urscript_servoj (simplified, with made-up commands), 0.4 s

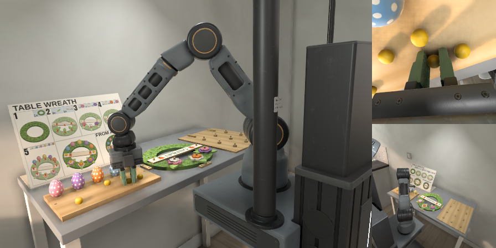R joints -50 26 109 0 44 64, 336 332 19, 0 0 -100, -23 -97 0, 18. Torso joints 454. Base. Camera -385 625 347, 78 -58 -21, -61 -79 -6
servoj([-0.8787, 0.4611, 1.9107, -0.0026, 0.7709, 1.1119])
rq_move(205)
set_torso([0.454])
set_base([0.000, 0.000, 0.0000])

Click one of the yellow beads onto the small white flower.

servoj([-0.8719, 0.4123, 1.9109, -0.0022, 0.8194, 1.1047])
rq_move(232)
set_base([0.000, 0.000, -0.0001])
